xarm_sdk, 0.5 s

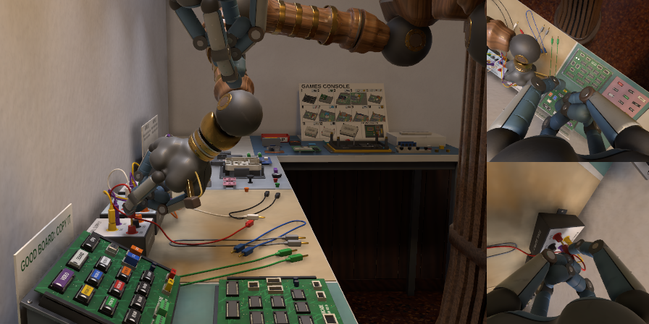R 723 116 103, 70 -28 -66, 59 -30 75, 0, tips 0 20 148, 14 0 176, 0 -24 107, -12 0 176. L 542 365 366, -23 -29 -93, -95 25 15, 0, tips 0 -20 150, 20 0 179, 0 24 107, -20 0 179. Base. Camera 581 1174 383, -6 -98 -18, -100 6 0
right.set_servo_cartesian([722.9, 116.3, 102.8, 131.4, -2.4, 65.8])
right.set_gripper_position(0)
right.move_thumb(0.0, 19.8, 147.9)
right.move_index(14.5, 0.1, 176.1)
right.move_middle(0.0, -24.2, 107.3)
right.move_ring(-12.0, -0.4, 175.5)
left.set_servo_cartesian([541.6, 364.9, 366.3, 170.6, -19.7, -101.7])
left.set_gripper_position(0)
left.move_thumb(0.0, -19.9, 149.6)
left.move_index(19.5, -0.4, 179.0)
left.move_middle(0.0, 24.4, 107.2)
left.move_ring(-19.8, 0.0, 178.9)
base.move(0.0, 0.0, 0.0)

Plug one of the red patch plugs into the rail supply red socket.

right.set_servo_cartesian([722.9, 116.5, 96.6, 131.4, -2.4, 65.8])
right.move_thumb(0.0, 25.8, 141.0)
right.move_index(3.6, 0.4, 169.2)
right.move_middle(0.0, -25.6, 113.0)
right.move_ring(-1.1, -0.1, 168.8)
left.set_servo_cartesian([541.7, 365.2, 366.2, 170.6, -19.7, -101.7])
left.move_thumb(0.0, -25.6, 141.6)
left.move_index(20.3, -0.3, 179.1)
left.move_middle(0.0, 25.6, 112.9)
left.move_ring(-19.9, -0.3, 178.2)
